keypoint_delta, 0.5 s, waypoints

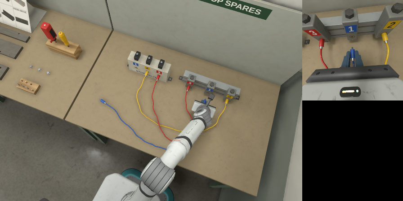R 282 1183 436, 24 75 61, 93 1 -37, 13. Camera 1250, 0 93 36, 100 0 0

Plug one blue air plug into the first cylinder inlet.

R513499528512501493488501502
